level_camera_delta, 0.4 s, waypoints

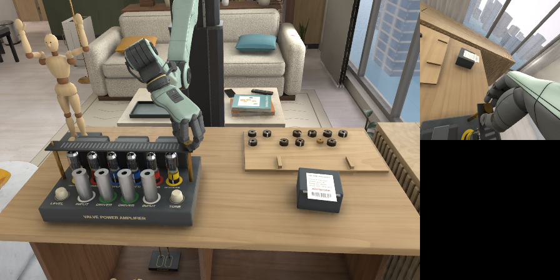R -83 495 784, 0 100 0, 77 0 -63, 27, tips 20 31 149, 31 77 150, 8 78 150, -13 48 80. Base. Camera 703, -2 53 85, 100 4 0

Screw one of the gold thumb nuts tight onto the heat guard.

R502498499500500500501t500502500i500503499m500503500r500500500 B500500500
